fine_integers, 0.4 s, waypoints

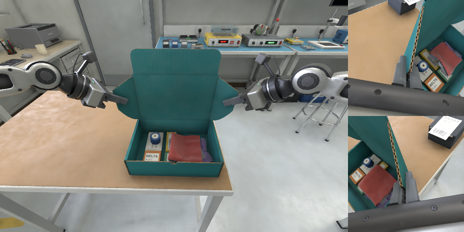R 531 -181 195, 51 58 -64, 75 -66 0, 3. L 540 172 195, 48 -60 -64, -78 -62 0, 3. Base. Head 0 40. Camera 125 0 474, 77 0 -64, 0 -100 0
53099,-18073,19454,-23366,-10548,-10945,272,54041,17188,19513,23002,-11116,10797,270,0,0,0,-14,6987

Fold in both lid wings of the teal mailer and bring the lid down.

52395,-17385,19267,-24977,-8326,-11425,497,53423,16481,19539,24576,-8872,11411,467,-10,-1,0,-36,6995
